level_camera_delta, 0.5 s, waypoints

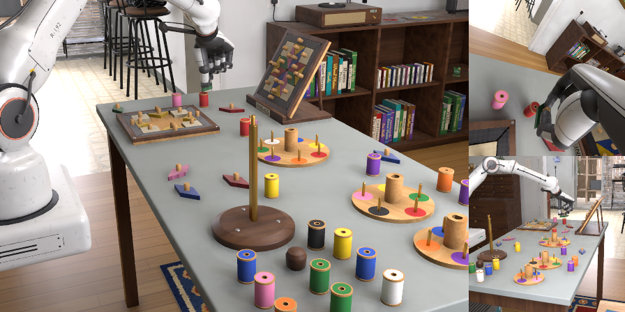R -86 415 1621, 2 100 6, 16 -6 99, 0, tips 24 51 154, 26 79 156, 9 62 91, -14 58 81, -31 59 73. Base. Camera 1246, -1 37 93, 100 1 0

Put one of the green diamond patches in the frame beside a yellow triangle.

R417503404499475501500t501505498i501494498m500502499r499503498l501500500 B500500500
